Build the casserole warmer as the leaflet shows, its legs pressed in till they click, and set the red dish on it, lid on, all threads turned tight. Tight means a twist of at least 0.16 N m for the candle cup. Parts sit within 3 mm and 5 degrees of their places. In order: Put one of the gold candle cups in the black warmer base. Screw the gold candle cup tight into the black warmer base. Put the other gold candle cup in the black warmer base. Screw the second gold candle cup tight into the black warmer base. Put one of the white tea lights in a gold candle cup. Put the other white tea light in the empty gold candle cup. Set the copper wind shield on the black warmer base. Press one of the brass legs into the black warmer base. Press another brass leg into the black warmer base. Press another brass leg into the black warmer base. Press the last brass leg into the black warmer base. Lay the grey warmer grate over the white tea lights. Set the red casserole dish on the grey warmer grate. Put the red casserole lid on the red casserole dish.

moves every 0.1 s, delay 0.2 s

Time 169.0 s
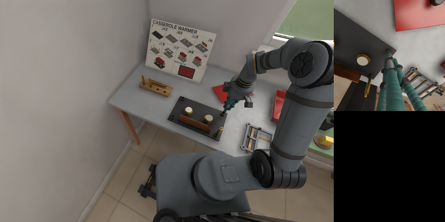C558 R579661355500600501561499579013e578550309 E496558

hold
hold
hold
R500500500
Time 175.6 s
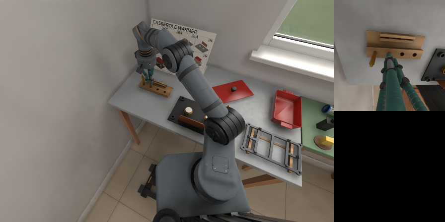C558 R472662404500600500592500539013e508582357 E496558

R500492500
R500484500
R500478500500501500500
R502476498500502500500
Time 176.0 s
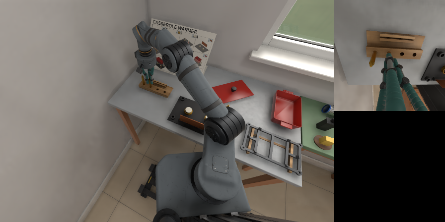C558 R472659404500600500592500539013e508580357 E496558

R508481489500504500500
R514489476500505500500
R522494464499506500500
R528496457499507500500e534479468
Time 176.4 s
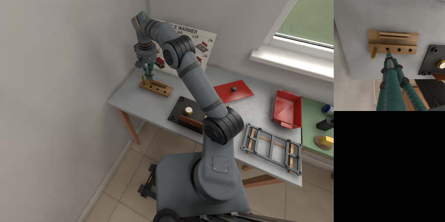C558 R474651402500600501593500535013e510575354 E496558

R529499453499508500500e535481464
R530500452498508500500
R529500452498508500500
R529501453498508500500
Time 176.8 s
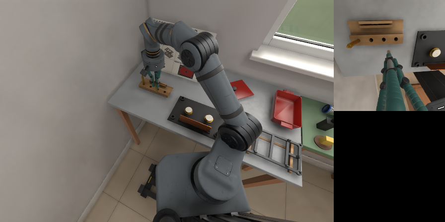C558 R486650382499600502597500524013e527563336 E496558

R529502453498508500500
R528504454498508500500
R525505460499507499500
R520505468499505499500
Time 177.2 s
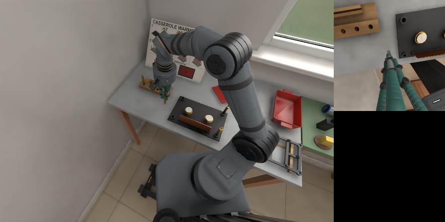C558 R499651361499600501599501512013e540555319 E496558

R513506479498503499500
R507506489499502500500
R503505496
R500503499
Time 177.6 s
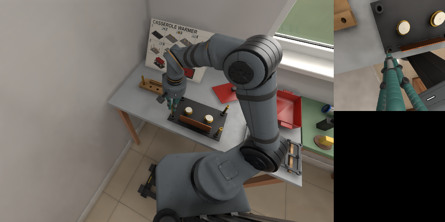C558 R506653349500600500600500505013e544552312 E496558

hold
hold
hold
hold
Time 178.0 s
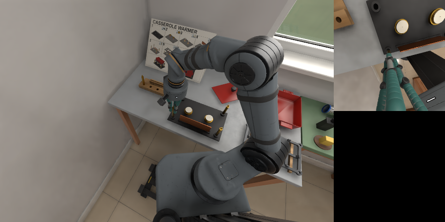C558 R507655349499600500600501505013e544552312 E496558

R500501500500500499500
R500503501
R500505501
R501505501
R501505500
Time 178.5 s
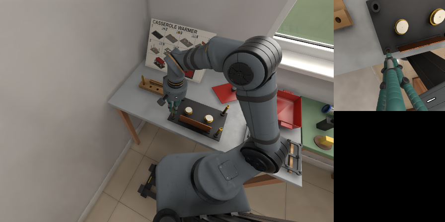C558 R507655349500600500600500505013e544553312 E496558

R500505500
R500506500
R500506500
R500505500
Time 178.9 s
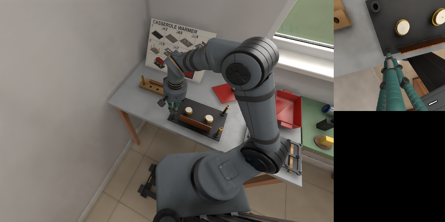C558 R507658349500600500600500505013e543554313 E496558

R500505500
R501505500
R501505500
R501507500
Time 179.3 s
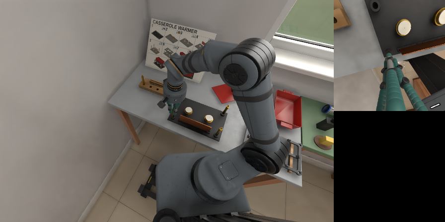C558 R507660349500600500600500505013e542555314 E496558

R500508500
R500509500
R501511500
R500500501
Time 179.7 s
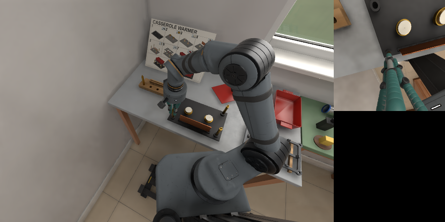C558 R507661349500600500600500505013e542555314 E496558

hold
hold
hold
hold
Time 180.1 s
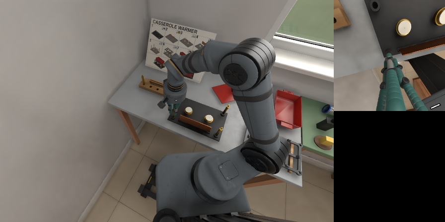C558 R507660349500600500600500505013e542555314 E496558

hold
R501499500
hold
hold
R500498500500500500518
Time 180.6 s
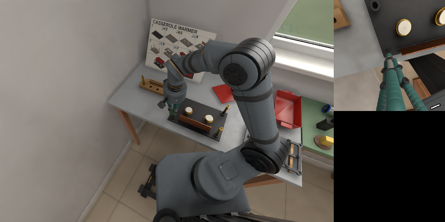C558 R507660349500600500600500505013e542554314 E496558

hold
hold
hold
hold
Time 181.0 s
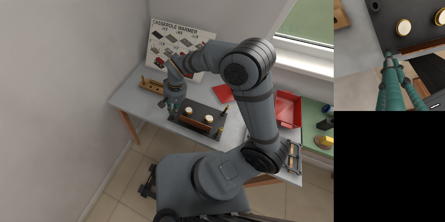C558 R507660349500600500600500505023e542554314 E496558

hold
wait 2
R500493500
R500485500
R500475500
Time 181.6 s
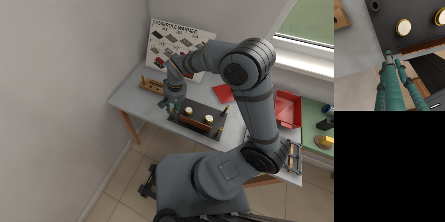C558 R507659349500600500600500505031e543554313 E496558

R500470500
R499473502499499499500
R496479505499497499500
R489487515500494500500
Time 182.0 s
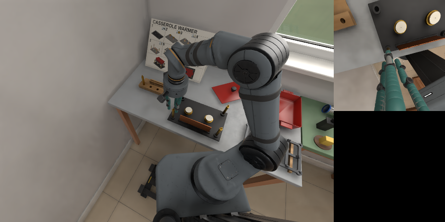C558 R507648349500600500600500505031e545550311 E496558

R481492526500492500500
R473497535500491499500
R469500541500491499500
R468501542500490500500
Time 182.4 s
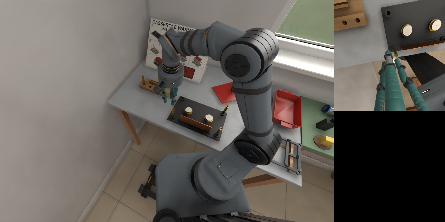C558 R501643357500600500599500514031e542551316 E496558

R468501543501490501500
R468501543501490501500
R468502543501490500500
R467503543501490500500
